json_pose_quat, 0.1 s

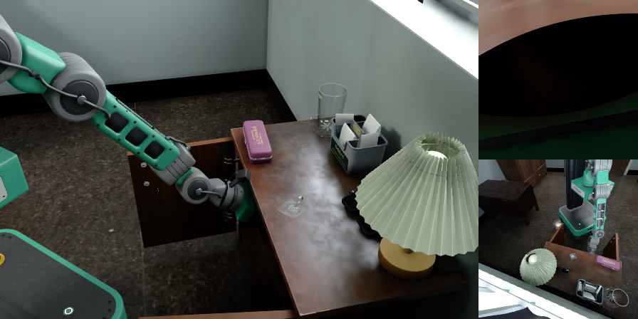R 650 -382 282, 61 -61 -50, -71 -70 0, 61. Camera -162 -774 1110, 67 44 -59, 54 -84 -1
{"arm": {"position": [0.650, -0.382, 0.282], "rotation": [0.192, 0.799, -0.334, 0.463], "gripper": 0.061}}

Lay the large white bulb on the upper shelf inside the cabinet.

{"arm": {"position": [0.654, -0.385, 0.280], "rotation": [0.190, 0.800, -0.331, 0.463], "gripper": 0.084}}
